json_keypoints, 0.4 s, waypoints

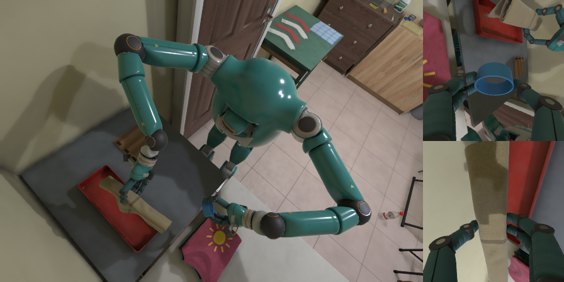R 633 -145 164, 68 6 -73, -73 0 -68, 43, tips 0 -32 145, 12 28 147, -12 29 147. L 495 113 166, 13 -73 -67, -23 -68 70, 57, tips 0 39 146, 12 -35 146, -12 -34 147. Base. Camera 692 68 924, -49 -13 -86, -56 81 20
{"right": {"points": [551.1, -152.5, 251.8, 656.2, -145.5, 186.2, 609.9, -145.3, 142.8], "thumb": [0.0, -32.0, 145.3], "index": [11.5, 28.3, 146.5], "middle": [-11.5, 28.9, 146.8]}, "left": {"points": [479.7, 200.8, 246.4, 486.0, 86.8, 193.1, 503.7, 138.9, 139.3], "thumb": [0.0, 39.4, 145.6], "index": [11.5, -35.0, 146.5], "middle": [-11.5, -34.3, 146.7]}, "base": [0.0, 0.0, 0.000]}

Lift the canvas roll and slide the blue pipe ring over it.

{"right": {"points": [532.2, -152.5, 239.3, 646.8, -137.5, 198.9, 621.9, -138.6, 157.1], "thumb": [0.0, 2.9, 131.3], "index": [11.5, 1.8, 136.9], "middle": [-11.5, 0.9, 137.0]}, "left": {"points": [512.4, 214.2, 248.6, 510.8, 100.5, 199.2, 542.2, 134.8, 158.3], "thumb": [0.0, 29.7, 144.5], "index": [11.5, -28.1, 145.8], "middle": [-11.5, -26.7, 145.7]}, "base": [-0.6, 0.4, 0.000]}
